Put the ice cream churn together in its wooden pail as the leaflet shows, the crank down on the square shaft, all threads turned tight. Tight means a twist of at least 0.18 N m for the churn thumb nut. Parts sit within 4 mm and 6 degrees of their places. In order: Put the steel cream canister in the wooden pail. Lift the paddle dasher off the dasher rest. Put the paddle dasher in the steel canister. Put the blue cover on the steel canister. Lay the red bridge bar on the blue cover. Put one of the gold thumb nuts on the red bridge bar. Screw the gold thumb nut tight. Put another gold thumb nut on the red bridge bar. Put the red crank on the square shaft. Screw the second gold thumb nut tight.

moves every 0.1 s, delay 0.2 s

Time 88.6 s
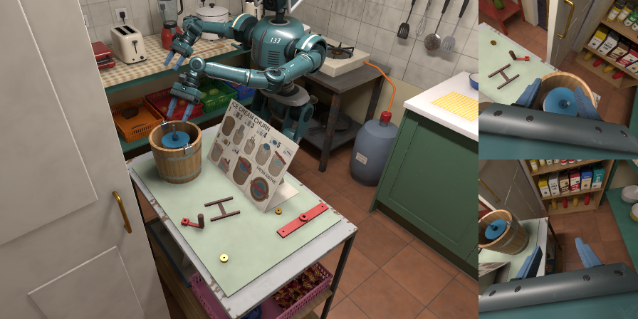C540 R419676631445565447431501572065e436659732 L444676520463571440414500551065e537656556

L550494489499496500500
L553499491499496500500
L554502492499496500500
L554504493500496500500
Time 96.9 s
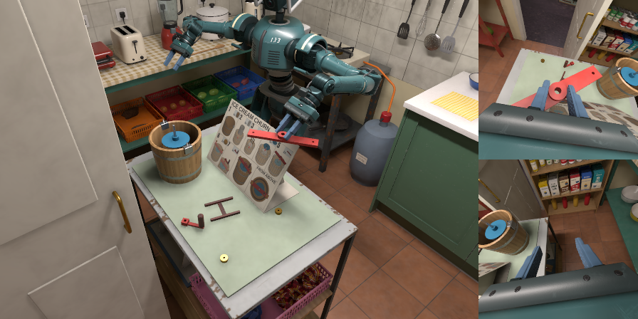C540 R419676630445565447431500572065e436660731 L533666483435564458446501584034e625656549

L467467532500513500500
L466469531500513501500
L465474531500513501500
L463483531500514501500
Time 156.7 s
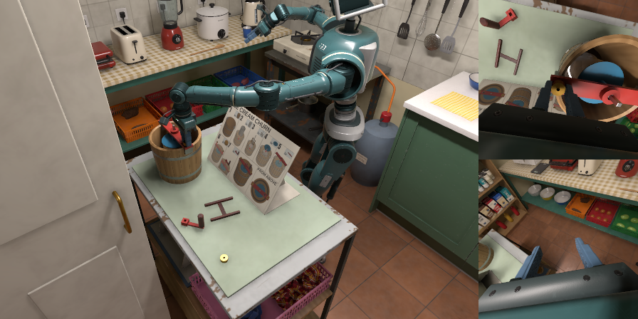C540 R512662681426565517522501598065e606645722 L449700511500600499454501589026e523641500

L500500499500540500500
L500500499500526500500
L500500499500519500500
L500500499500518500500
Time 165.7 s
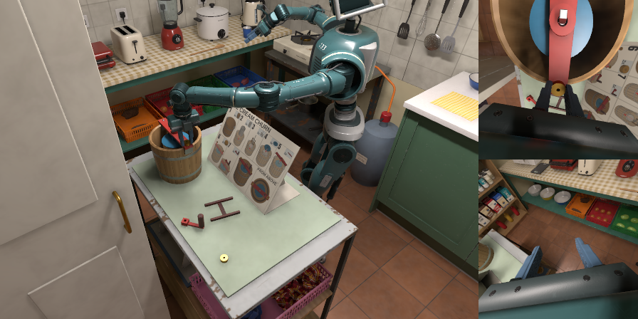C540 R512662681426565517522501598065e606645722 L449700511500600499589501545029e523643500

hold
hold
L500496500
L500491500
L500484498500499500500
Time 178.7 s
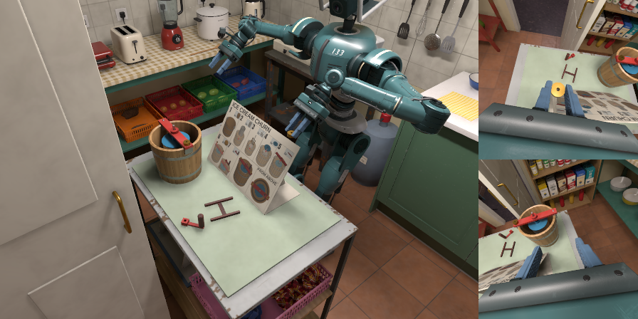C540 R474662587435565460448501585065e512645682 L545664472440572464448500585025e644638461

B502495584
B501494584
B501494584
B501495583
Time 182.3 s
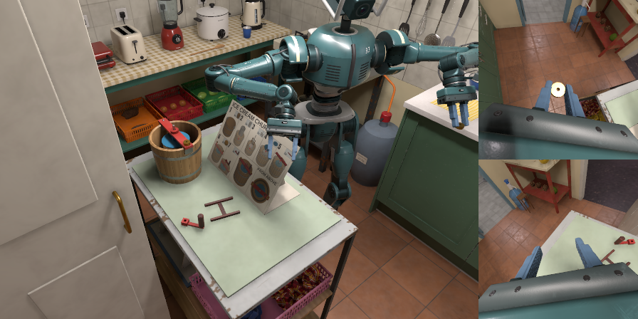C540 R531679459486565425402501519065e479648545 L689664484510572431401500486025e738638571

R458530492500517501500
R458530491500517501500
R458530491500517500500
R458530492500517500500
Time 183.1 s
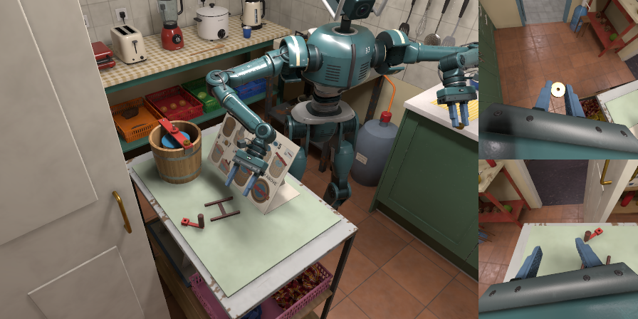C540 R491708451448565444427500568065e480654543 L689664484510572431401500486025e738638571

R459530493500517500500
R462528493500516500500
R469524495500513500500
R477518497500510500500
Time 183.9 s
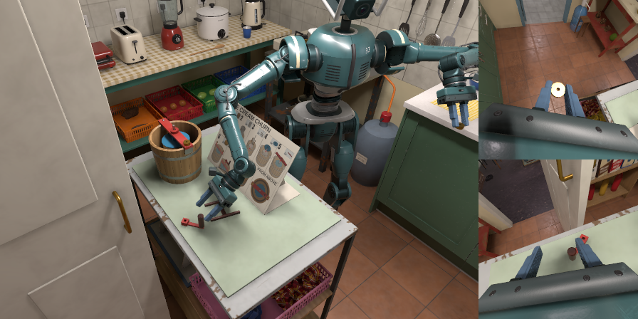C540 R466727447431564467456500590065e488664533 L689664484510572431401500486025e738638571

R499501500
hold
hold
hold
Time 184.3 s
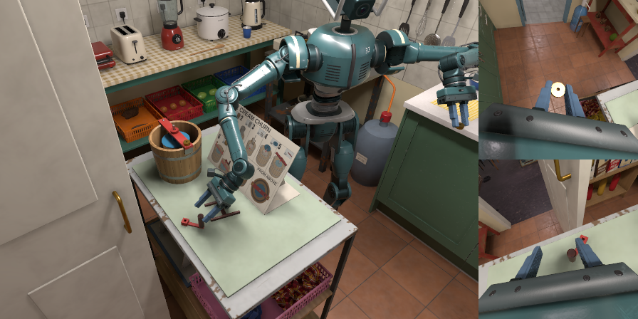C540 R465727447431564467457500590065e489664533 L689664484510572431401500486025e738638571

R501500505500501500500
R501502511500502500497
R499508514500502500500
R498514514500503500492
R496521508
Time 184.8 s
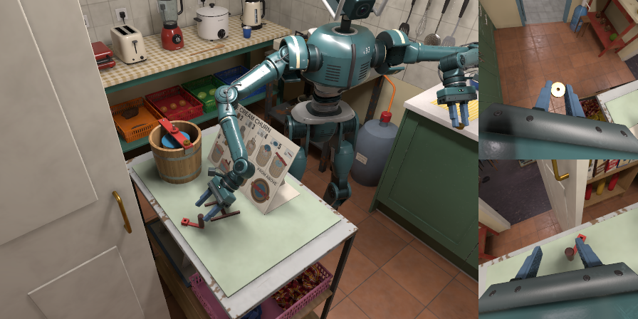C540 R465728449430564468459500591064e488664534 L689664484510572431401500486025e738638571

R495525501500501500494
R494523498
R495520497500500500494
R496516498
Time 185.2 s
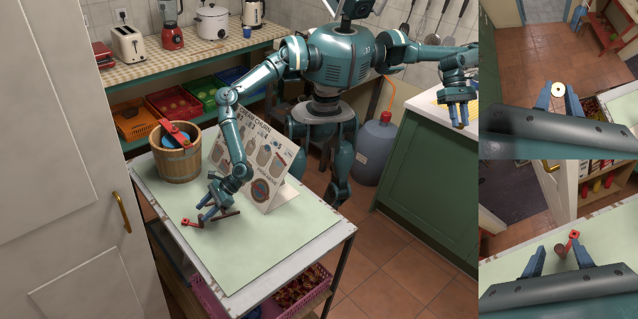C540 R464736452429564470461500592050e489667534 L689664484510572431401500486025e738638571

R497513499
R498509500
R499506499
R499503499
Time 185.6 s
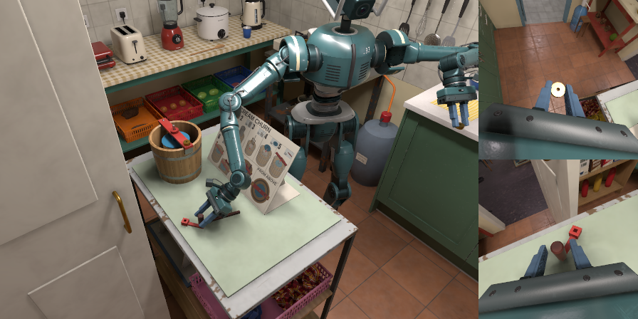C540 R462744451429564470461500592044e492670532 L689664484510572431401500486025e738638571

R500501500
hold
R500500500500500500460
R500500500500500500460
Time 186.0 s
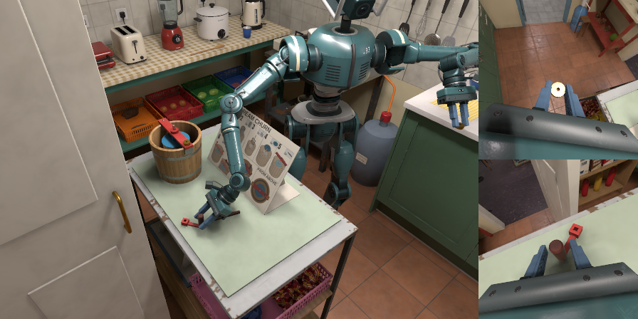C540 R462745451429564470461500592044e493671532 L689664484510572431401500486025e738638571

R500500500500500500461
hold
hold
hold
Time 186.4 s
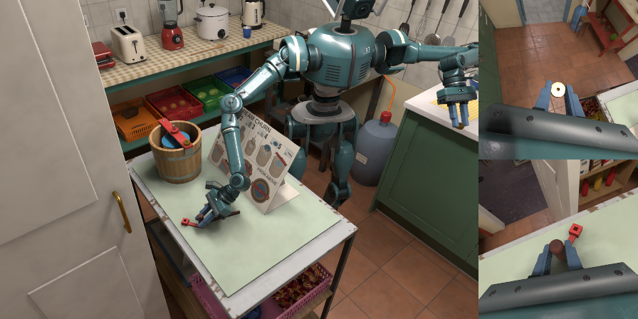C540 R462745451429564470461500592022e493671532 L689664484510572431401500486025e738638571

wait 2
R500496500
R500491500
R502484500500499500500
R506478501500497500500e489485506
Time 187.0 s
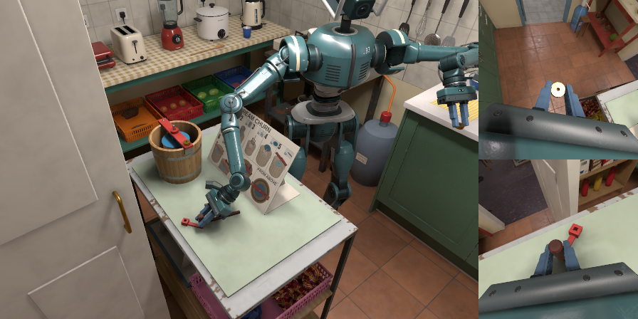C540 R462744451429564470461500592021e492671532 L689664484510572431401500486025e738638571

R514472502500494501500
R522468502500491501500
R530466503500488500500
R535465504501486500500
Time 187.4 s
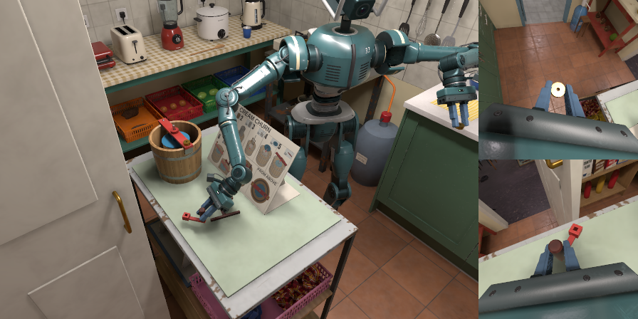C540 R465736452431564467457500590021e488665535 L689664484510572431401500486025e738638571

R538465504500484500500
R539466504500484500500
R539466505500484500500
R540465504500484500500
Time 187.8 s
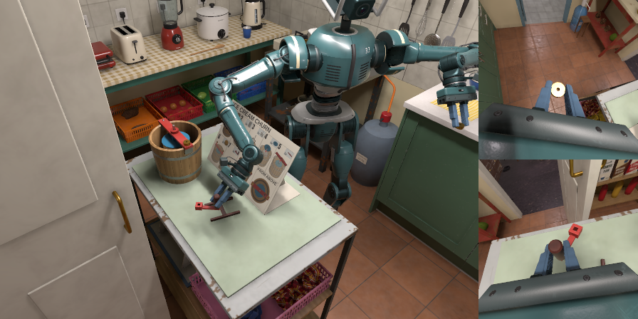C540 R480721453439564453439500579021e482658542 L689664484510572431401500486025e738638571

R540466505500484500500
R540466505500484500500
R540465505500484500500
R540465504500484500500
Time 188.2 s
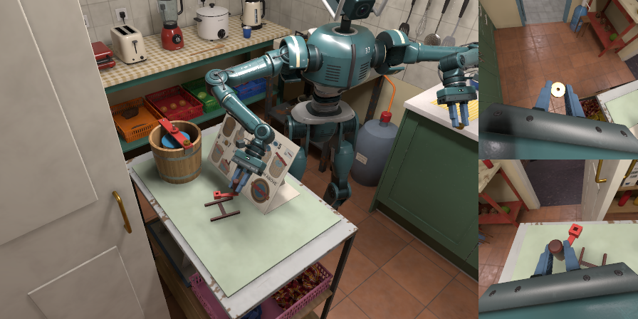C540 R499704456454564438420500560021e478652548 L689664484510572431401500486025e738638571

R540466505500484500500
R540466506500484500500
R540466506500484500500
R541466506500484500500e501492493
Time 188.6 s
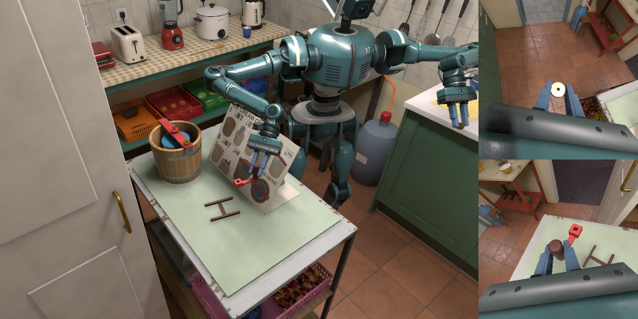C540 R515690458468564430409500541021e478650549 L689664484510572431401500486025e738638571

R541465506500484500500e504494490
R540465506500484500500e506496487
R540467507500484500500e508496484
R540466507500484500500e509495482
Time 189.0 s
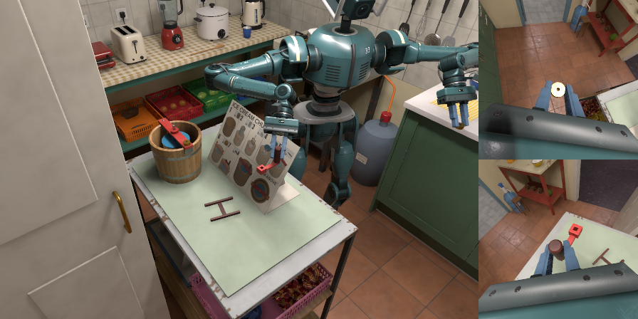C540 R535673461488564424401500515021e479647544 L689664484510572431401500486025e738638571

R536469506500486500500e509495482
R530474505500488500500e507494485
R521482504500491500500
R513489503500495500500
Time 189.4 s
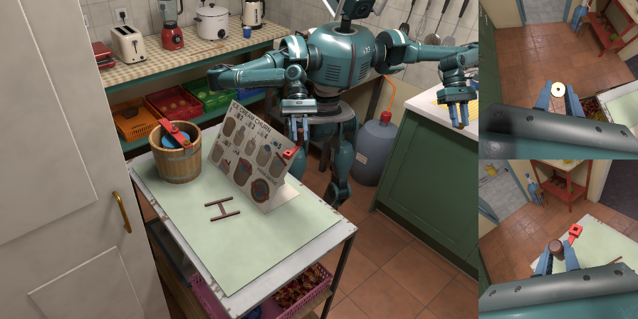C540 R551659464505564424400499493021e483644536 L689664484510572431401500486025e738638571

R506494501499498499500
hold
R499500500500500500500
hold
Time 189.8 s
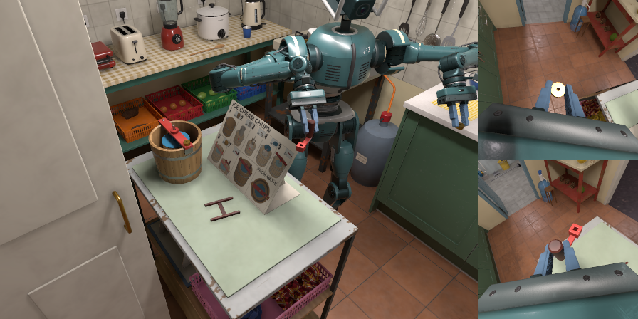C540 R556655465511564424401500486021e484644535 L689664484510572431401500486025e738638571

R500500500
B494499500
B485497500
B474494499
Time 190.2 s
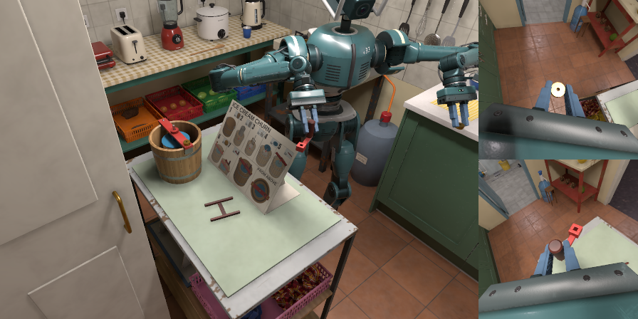C540 R556655465511565424401500486021e484644535 L689664484510572431401500486025e738638572

B464491498
B455490498
B448488498
B442487498
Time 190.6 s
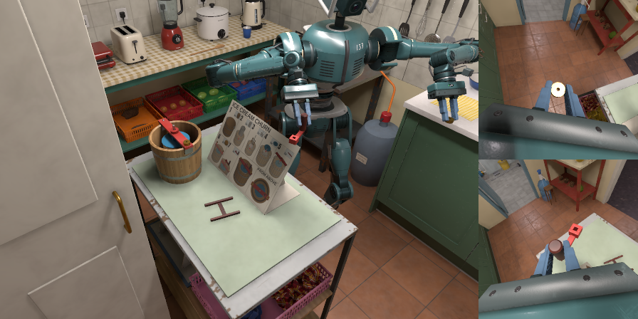C540 R550655480511565424401500486021e478644550 L683664498510572431401500487025e732638585

B438486498
B436486498
B436486498
B438486498
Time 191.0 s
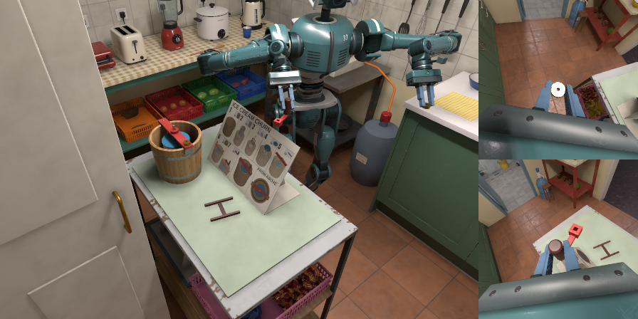C540 R541655503510564424401500487021e471644570 L674664521509572431401500487025e725638604

B441487497
B447488498
B453489498
B461491499
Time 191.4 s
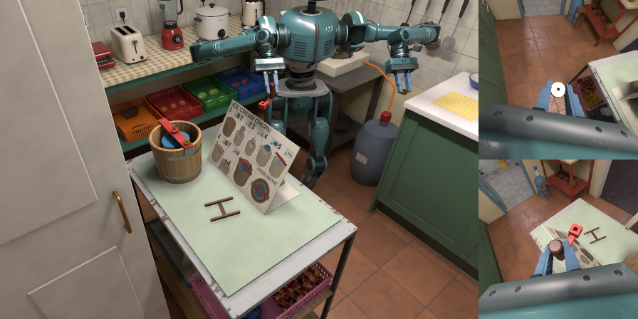C540 R529655532510564424401500487021e459644603 L662664549509571431401500488025e713638635

B471494499
B481496499
B491498499
B497498500
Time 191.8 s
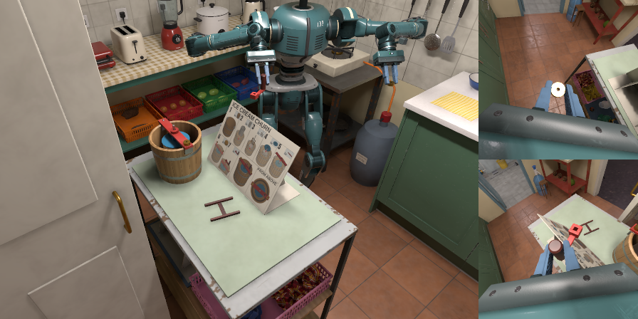C540 R524655545509564424401500488021e454644615 L658664561509571430401500488025e709638646

B497495500
B492491500
B488486499
B484482499
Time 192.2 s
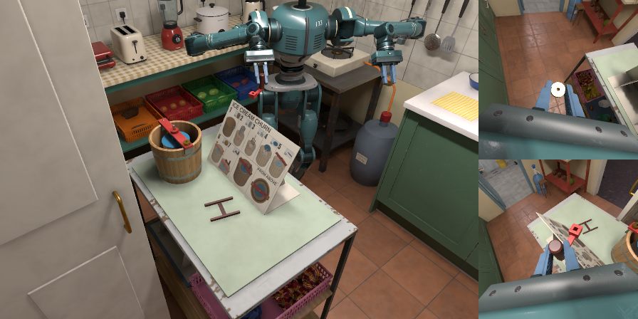C540 R523655546509565424401500488021e453644618 L656664562508572431401500488025e707638648

B480479499
B477476499
B475472499
B473469499
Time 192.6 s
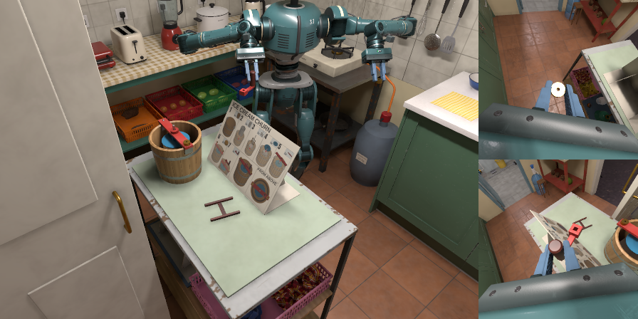C540 R513655553509565424401500488021e444644624 L646664569508572431401500489025e699638654

B471468498
B470466498
B468464498
B467463499
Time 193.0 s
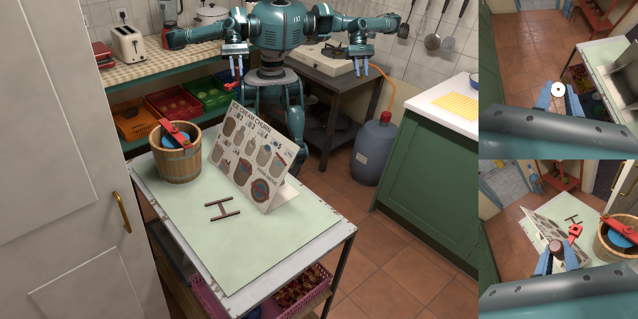C540 R495655565509564424401500489021e425644637 L629664581508572431401500489025e680638666

B467463499
B467463498
B467463498
B467464498
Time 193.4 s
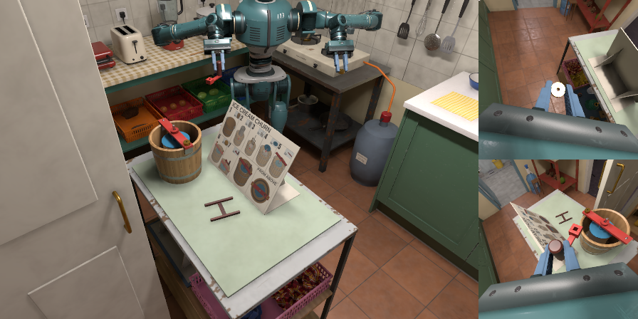C540 R479655577508564424401500489021e412644647 L612664592508572431401500489025e667638675

B469465499
B471467499
B473469499
B475472498
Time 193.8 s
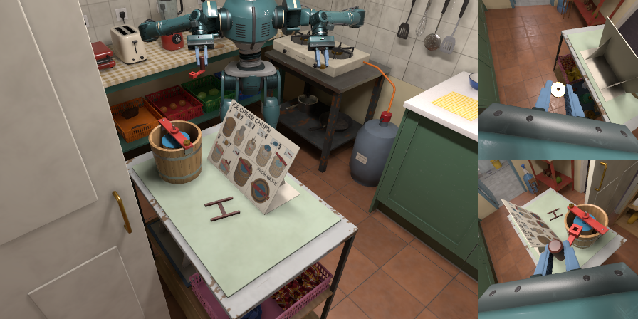C540 R461655590508564424401500489021e394644661 L594664604507572430401500490025e649638687

B477475498
B480478499
B484482500
B487486500
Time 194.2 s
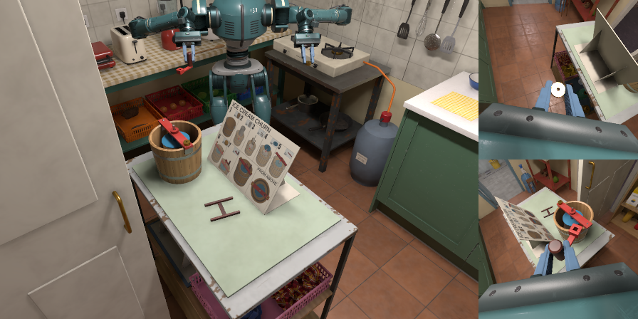C540 R447655599508564424401500490021e380644671 L581664613507572430400500490025e635638696

B491490499
B494494499
B498497500
B501497500
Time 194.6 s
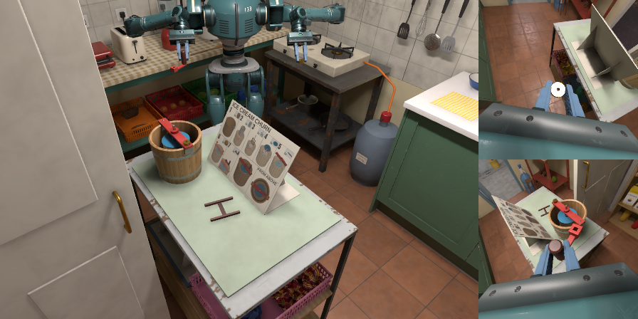C540 R440655604508564424400500490021e372644677 L574664617507572430400500491025e627638702

B503495500
B504491500
B506487499
B507483499
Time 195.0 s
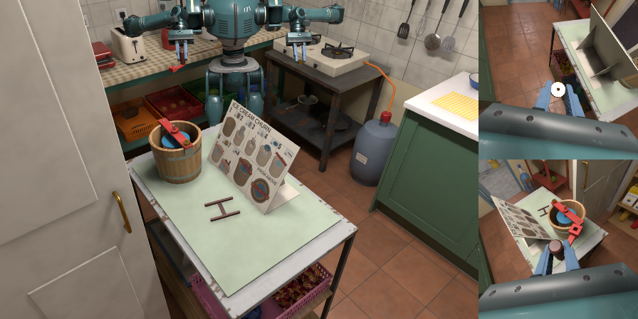C540 R439655603507564424400500490021e371644676 L573664616507572431400500491025e626638701

B508479499
B510476499
B512474499
B513472499
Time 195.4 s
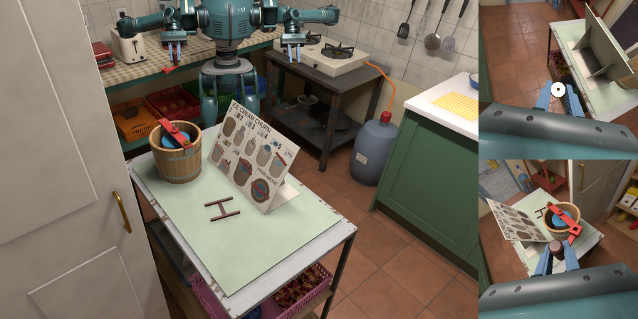C540 R430655599507564424400500490021e362644672 L564664611506572430400500491025e617638696

B513469499
B514467498
B515465498
B516464498
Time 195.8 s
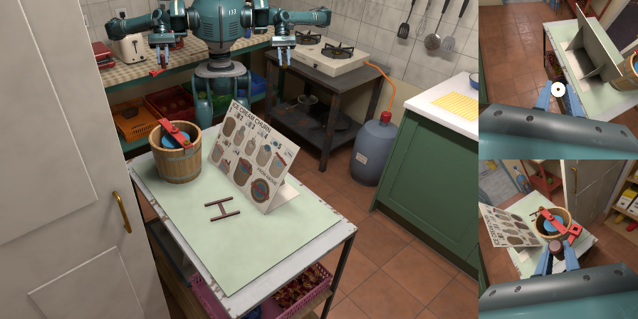C540 R418655593507564424400500491021e352644667 L552664605506572431400500491025e608638690

B517463499
B517462499
B517462498
B516462498
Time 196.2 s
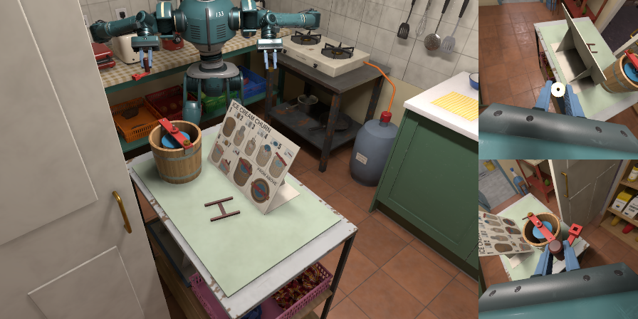C540 R400655583507564424400500491021e332644657 L534664595506572430400500492025e588638679

B516463498
B516463499
B516464499
B515466499
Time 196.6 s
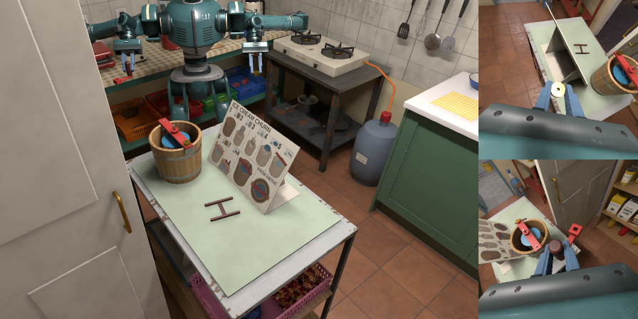C540 R385655576506564424400500492021e320644651 L519664587506572430400500492025e576638672

B514468498
B513470498
B512473499
B511476499
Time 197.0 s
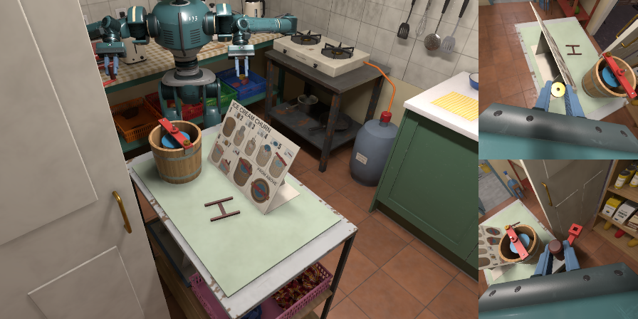C540 R370655569506564424400500492021e305644644 L505664579505572430400500493025e561638663

B510478499
B508481499
B506485499
B505489500
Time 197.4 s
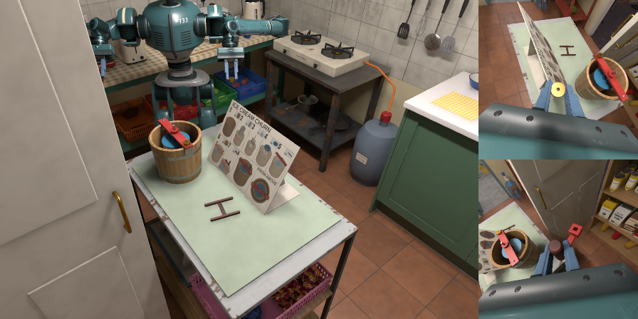C540 R359655563506564424400500492021e292644638 L493664573505572430400500493025e548638656

B504492500
hold
hold
hold
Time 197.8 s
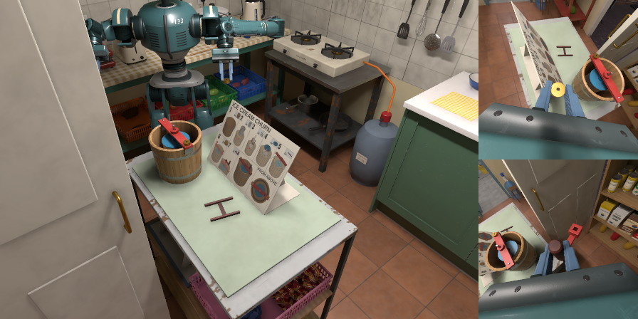C540 R355655561506564424400500493021e289644636 L490664571505572430400500493025e545638654

hold
hold
hold
L494502499
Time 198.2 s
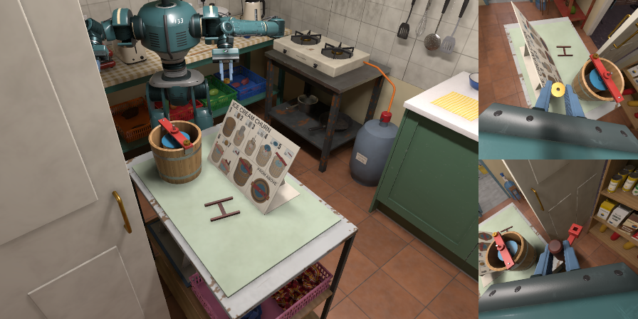C540 R356655561506564424400500493021e289644636 L490664571505572430400500493025e545638654

L487505497500501500500
L476509494500502500500
L466513492500502500500
L457516490500502500500
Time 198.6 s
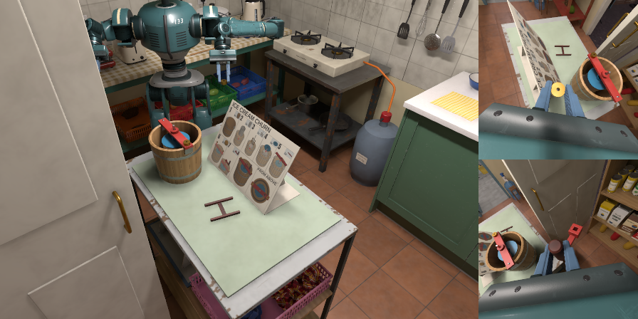C540 R356655561506564424400500493021e289644636 L484666569504572430400500495025e543638649

L452517489500503500500
L450517489499503500500e470503458
L451518489499503500500e467501461
L451518489500503500500
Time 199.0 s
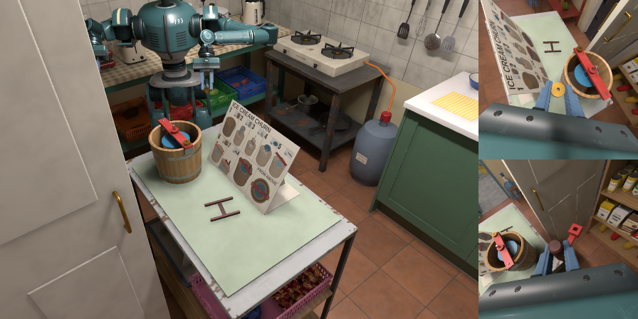C540 R356655561505564424400500493021e289644636 L464674564502571430400501498025e532640630

L451517489500503501500
L450518489500503501500
L451518489499503500500
L454516490499503500500
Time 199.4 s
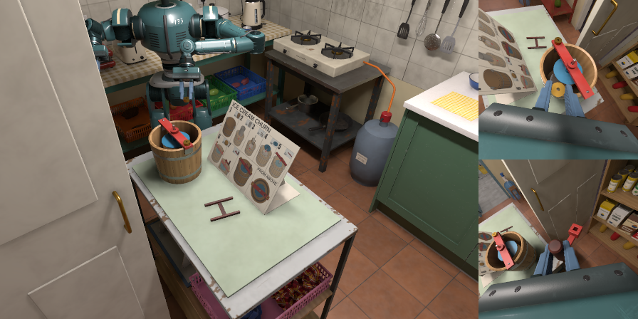C540 R356655561506564424400500493021e289644636 L445681560499571430400501502025e519642619

L458514491500503500500e462505482
L468512493
L479507495
L488504497499501501500
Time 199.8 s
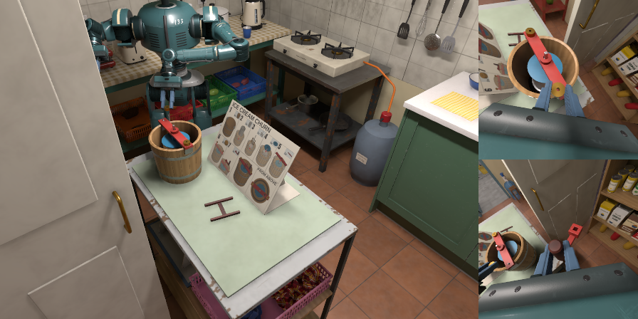C540 R356655561506564424400500493021e289644636 L425688555497571430400502506025e501646608

L494502499
L497501499500501500500
hold
hold
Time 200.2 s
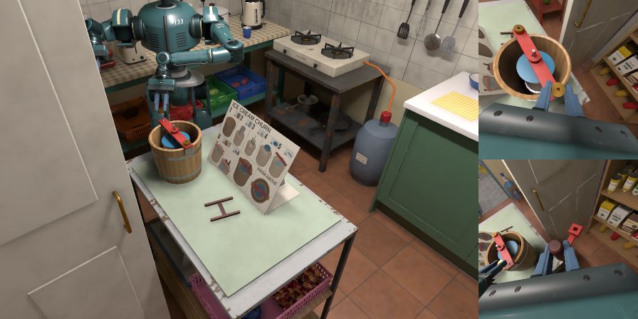C540 R356655561506564424400500493021e289644636 L420690554496571429400501507025e495647606

hold
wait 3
L501503500
L502507499501499500500
L503511498501499501500
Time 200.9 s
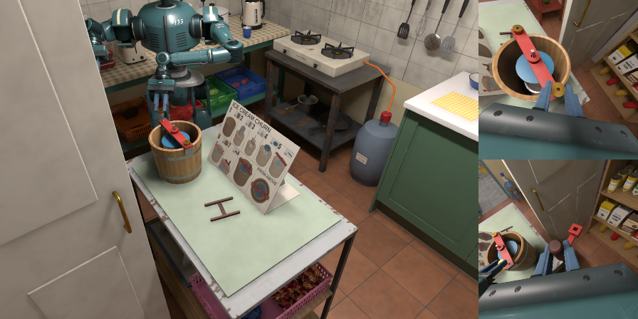C540 R356655561506564424400500493021e289644636 L420690554496571429400501507025e495647606

L502514497
L502512498501500501500
L501507499
L501504500
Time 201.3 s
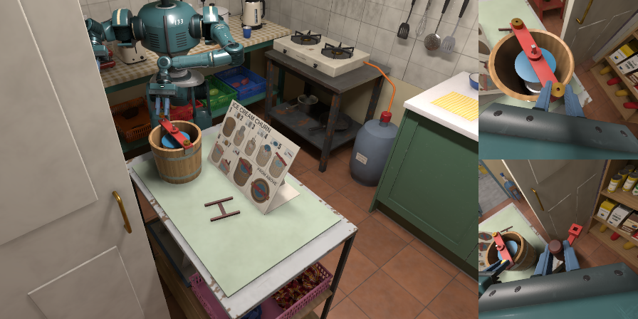C540 R356655561506564424400500493021e289644636 L421695553496572430400500507025e496650607

L500503500
hold
hold
hold
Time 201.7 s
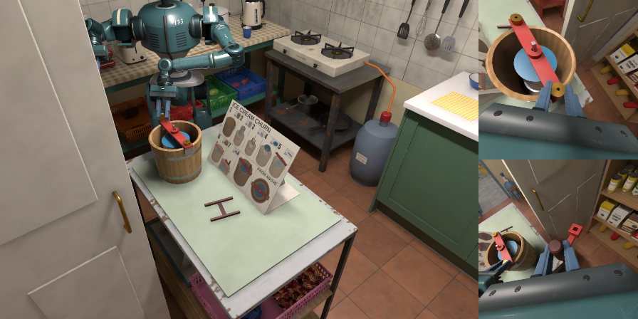C540 R356655561506564424400500493021e289644636 L421697552495572431400500507025e496651607

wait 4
L500501501
L500503500
L500504500
L500504500500502500500
L500503500500506500500
L500501500500510500500
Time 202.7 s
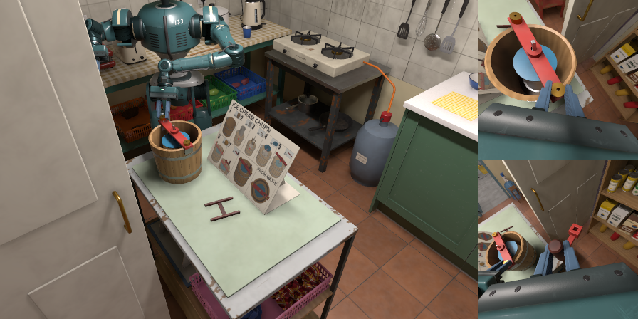C540 R356655561506564424400500493021e289644636 L421698552495572431400500507025e496652607

L499501500500513500500
L499501501500514500500
L499501501500514500500e515495506
L499501501500514500500
